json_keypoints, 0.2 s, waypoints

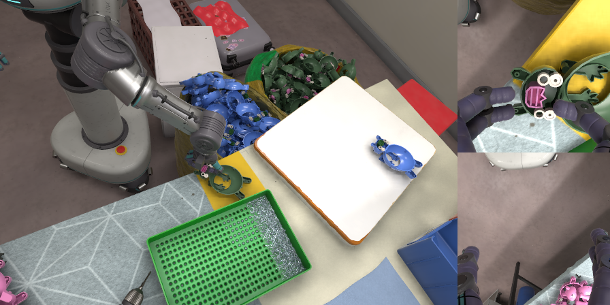R 270 55 244, 0 0 -100, 0 100 0, 83, tips 0 -50 96, 8 49 97, -8 49 97. L 226 499 36, -3 1 -100, 9 100 0, 26, tips 0 19 84, 8 -18 85, -8 -18 85. Camera 542 572 689, -50 -4 -86, -32 94 14
{"right": {"points": [270.1, 55.1, 364.2, 270.3, 3.5, 244.3, 270.1, 106.7, 244.2], "thumb": [0.0, -49.8, 96.1], "index": [7.6, 49.0, 96.9], "middle": [-7.6, 49.0, 96.9]}, "left": {"points": [229.4, 497.9, 155.6, 228.0, 521.6, 35.8, 223.9, 475.7, 35.6], "thumb": [0.0, 19.3, 84.1], "index": [7.6, -18.1, 85.3], "middle": [-7.6, -18.2, 85.1]}}

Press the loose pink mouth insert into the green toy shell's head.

{"left": {"points": [229.9, 497.8, 176.5, 228.5, 521.5, 56.6, 224.4, 475.5, 56.5], "thumb": [0.0, 19.2, 84.2], "index": [7.6, -18.2, 85.2]}}
